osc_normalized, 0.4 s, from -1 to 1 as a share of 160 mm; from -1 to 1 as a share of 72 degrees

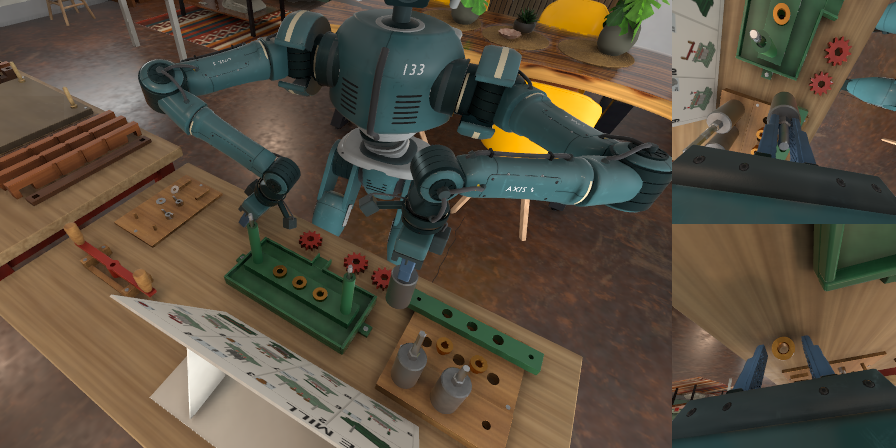R 309 -239 821, -9 -52 -85, 99 -17 0, 49. L 431 169 968, 1 0 -100, -100 5 -1, 16. Base. Camera 846 181 1475, -66 -24 -72, -38 92 5

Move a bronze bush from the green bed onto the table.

[0.002, 0.001, 0.005, 0.000, 0.000, 0.000, 0.98, 0.000, 0.000, 0.000, 0.000, 0.000, 0.000, 1.00, 0.000, 0.000, 0.000]
